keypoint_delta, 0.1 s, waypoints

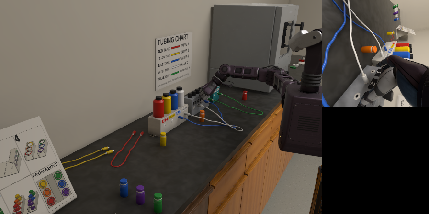R 242 564 1631, -40 82 41, -56 14 -82, 59, tips 13 -10 103, 13 88 104, 5 37 63, -8 34 56, -18 33 50. Base. Camera 653, 0 35 94, 100 -1 0

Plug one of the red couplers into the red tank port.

R514490482501504484520495533t500518501i500482501m500500501l500500500 B500500500
